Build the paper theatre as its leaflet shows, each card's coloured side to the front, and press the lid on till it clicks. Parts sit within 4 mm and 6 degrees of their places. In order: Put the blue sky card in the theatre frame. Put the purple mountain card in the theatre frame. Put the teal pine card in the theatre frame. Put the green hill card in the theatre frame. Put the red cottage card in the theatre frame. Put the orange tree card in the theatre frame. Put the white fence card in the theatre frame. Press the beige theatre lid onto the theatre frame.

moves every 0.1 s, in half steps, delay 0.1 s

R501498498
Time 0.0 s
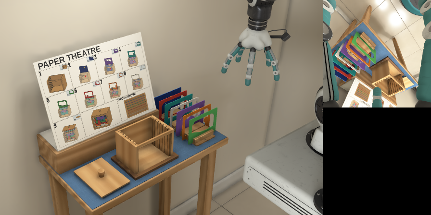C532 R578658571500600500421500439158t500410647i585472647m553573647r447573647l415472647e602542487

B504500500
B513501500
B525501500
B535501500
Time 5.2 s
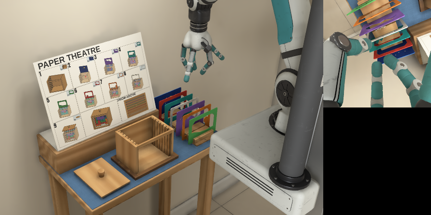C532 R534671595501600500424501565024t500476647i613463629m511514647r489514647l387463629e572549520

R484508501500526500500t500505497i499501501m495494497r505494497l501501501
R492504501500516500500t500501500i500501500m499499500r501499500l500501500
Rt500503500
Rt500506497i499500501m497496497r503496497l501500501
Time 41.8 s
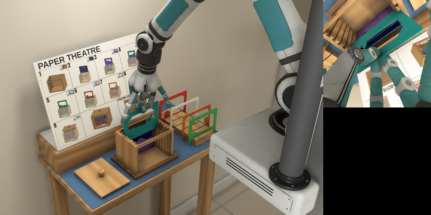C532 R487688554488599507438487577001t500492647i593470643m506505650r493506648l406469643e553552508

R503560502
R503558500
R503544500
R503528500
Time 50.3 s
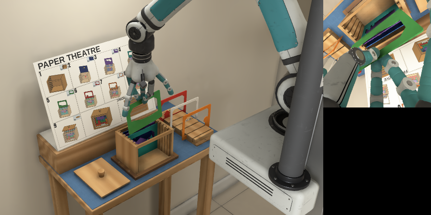C532 R488676550500600509436493576001t500493647i594470643m506506649r494507648l407469643e555549503

R504518501502502507500
R503516500
R500514497
R500514497499500502500
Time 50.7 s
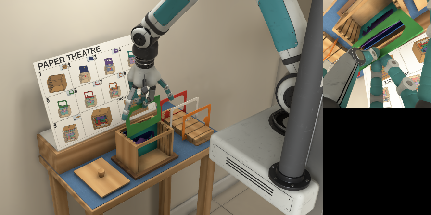C532 R488680550496599510437489577001t500493647i594470643m506506649r494507648l407469643e555549504

R503514500498500503500
R508516503496500505500
R511520506495500506500
R509516504496500505500
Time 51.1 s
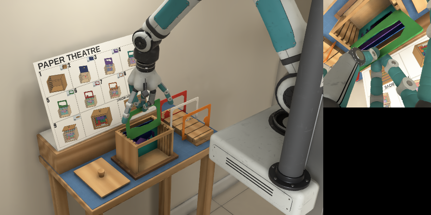C532 R488684550493599508437489577001t500493647i594470643m506506650r494507648l407469643e554550505

R508506503498500503500
hold
hold
hold
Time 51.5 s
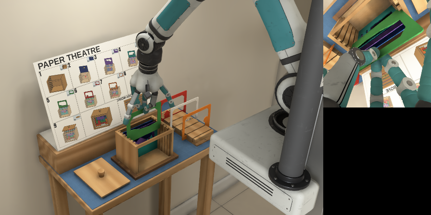C532 R489686551491599507438489578001t500493647i594470643m506506649r494507648l407469643e554550507

R503512500
R504530501498500503500
R506554502
R504570501
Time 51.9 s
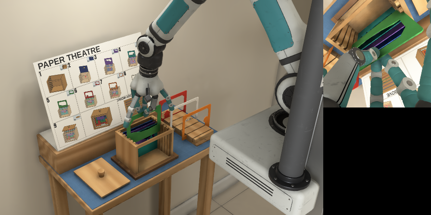C532 R489690551490599506438489578001t500493647i594470643m506506649r494507648l407469643e552552508

R503568500
R503552500
R503534500
R503520500
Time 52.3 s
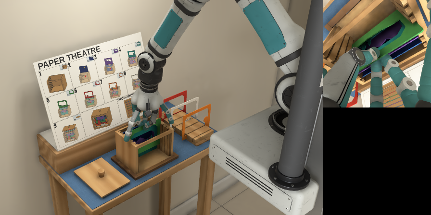C532 R489704551490599505438490578001t500493647i594470643m506506649r494507648l407469643e545558513

hold
R503500500
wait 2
Rt500503499m496495497r503497498
Rt500499500m500499500r500499500
Rm501501499r500501500
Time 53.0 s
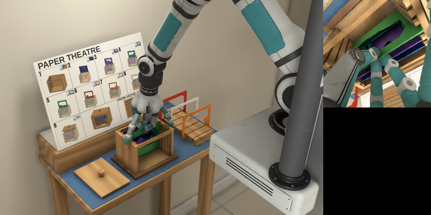C532 R489706551490599506438489578002t500492648i594470643m506506650r493507648l407469643e544560514

Rr500501499
Rt500499499m501501498r500501499
Rm501501499r499501500
Rt500495500i501500499m502504499r497504500l499500499
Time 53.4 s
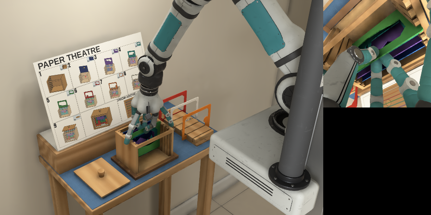C532 R489706551490599506438489578005t500491647i594470643m508508649r493508648l407469643e544560514

Rt500494500i510497494m502505499r497505499l490497494
Ri514495491r498504499l487496492
Ri514495490r500502499l487496491
Ri510496492m500501500l490497492
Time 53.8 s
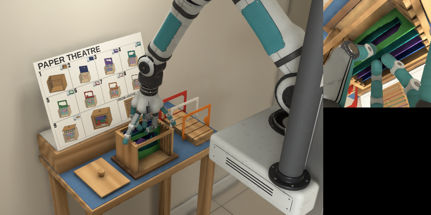C532 R489706551490599506438489578015t500485647i604467637m509512647r490512647l397466637e544560514

Rl493498494
Rt500501499i504499496m499500499l495498495
hold
R504486501
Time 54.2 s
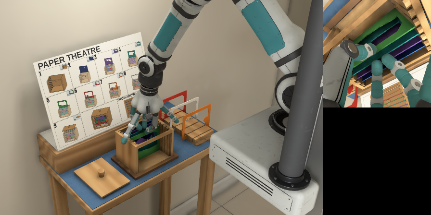C532 R489706551490599506438489578014t500485647i611464630m509512647r491512647l389464630e544560514

R503466502l499500499
R512454524500500497500
R528456559
R541470588498498496500
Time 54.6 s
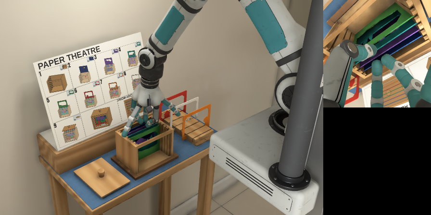C532 R491699555491599506438490578014t500485646i612464629m509512646r491512647l388464629e547557513

R547484600498498496500
R549494602498500496500
R547496600498500496500
R547496600498498496500
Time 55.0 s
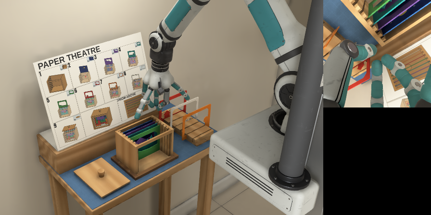C532 R500696576494600503437493577014t500485646i612464629m509512646r491512647l388464629e552558522

R546496602498498496500
R546498602
R546498602501500496500
R541508598499500494500
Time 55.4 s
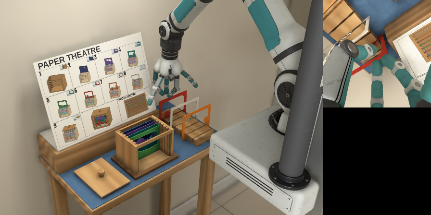C532 R510696598496600501436496577014t500485646i612464629m509512646r491512647l388464629e555564533

R532526591
R521542566500498497500
R510550533
R504548508501500498500
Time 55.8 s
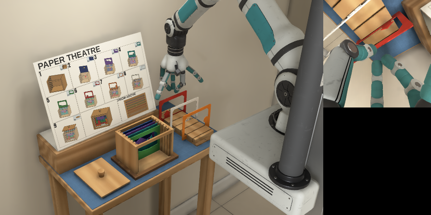C532 R515702615499600500435499576014t500486646i612464629m509512646r491512647l388464629e556575544

R501540498501500498500
R500526497
R501512498
hold
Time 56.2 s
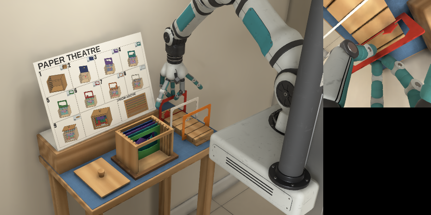C532 R515710615500600500435500576014t500485646i612464629m509512646r491512647l388464629e554581547

hold
hold
Rt500503500m498497500r502497500
Rt500504500m498496500r503496500
Rt500504500m497496500r503496500
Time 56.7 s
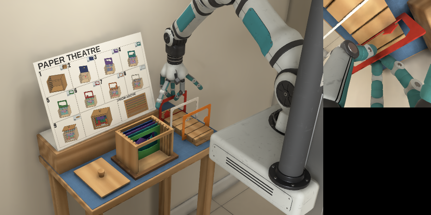C532 R515710615500600500435500576011t500487646i612464629m508511647r492511647l388464629e554581547

Rt500504500m497496500r503495500
Rt500504501m497496500r504495500
Rt500504500m496495501r505494501
Rt500501500m495495502r505495501
